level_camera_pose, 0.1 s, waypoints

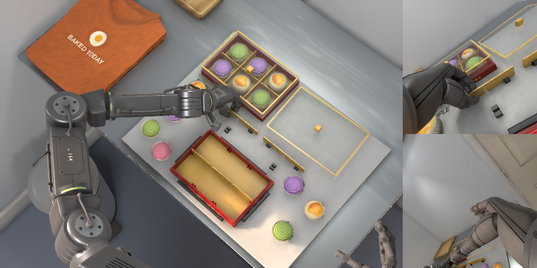R 246 1198 283, -55 3 84, 83 -5 55, 81, tips 13 -10 103, 18 89 104, 3 90 105, -11 90 102, -24 88 86. L 0 1494 713, 18 98 -5, -67 9 -74, 12, tips 13 -27 105, 20 -52 106, 5 -52 106, -8 -33 55, -18 -33 50. Camera 2333, -5 92 40, 100 5 0
R561799321445503584583495555081t500500500i500500500m500500500r500500500l500500500 L500874428518598495433509426012t500500500i500500500m500500500r500500500l500500500

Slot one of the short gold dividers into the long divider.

L500875428518598495433509426000t500490499i500510499m500510499l500500499
